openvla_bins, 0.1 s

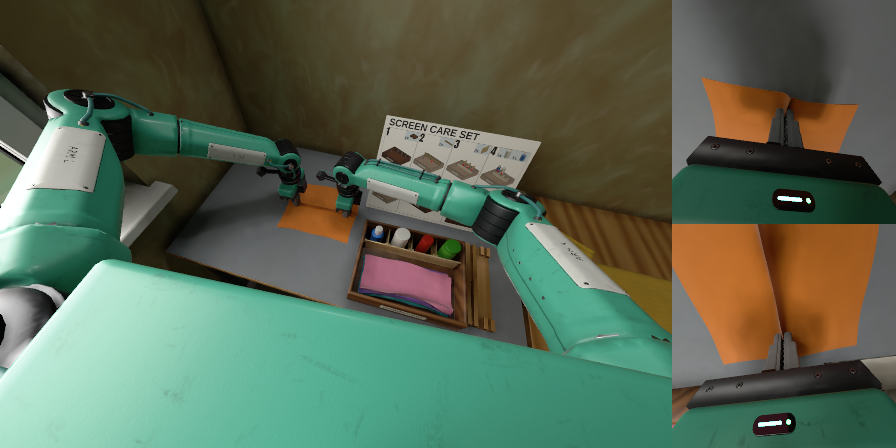R 35 -38 784, -1 54 84, 27 -81 52, 2. L -142 -80 810, 0 54 84, 27 -81 52, 2. Base. Head 12 57. Camera 656, 0 -54 -84

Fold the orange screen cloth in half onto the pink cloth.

128 125 124 128 128 128 4 128 125 124 128 128 128 2 128 128 128 128 128
